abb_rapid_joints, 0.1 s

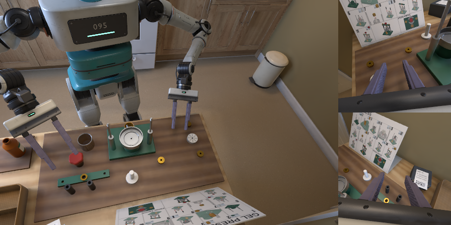R joints 43 68 -35 133 -127 67 39, 516 -236 254, 74 24 -63, 31 -95 0, 59. L joints 7 66 -32 129 -148 38 31, 481 209 102, 71 -39 -59, -49 -87 -1, 45. Torso joints 381. Base. Camera 840 -124 860, -48 35 -81, 44 89 12
T_ROB_R: MoveAbsJ [43.2,67.7,-35.1,132.9,-126.8,67.5,39.5], vmax, fine, tool0;
T_ROB_R: g_MoveTo 58.7;
T_ROB_L: MoveAbsJ [7.5,66.1,-31.6,129.0,-147.7,38.5,31.0], vmax, fine, tool0;
T_ROB_L: g_MoveTo 45.4;
Set_torso [381.5];
Set_base [0.0,0.0,0.0];

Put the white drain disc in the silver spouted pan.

T_ROB_L: MoveAbsJ [6.5,66.1,-30.9,128.6,-148.7,38.3,31.8], vmax, fine, tool0;
T_ROB_L: g_MoveTo 54.4;
Set_base [-0.1,0.0,0.0];
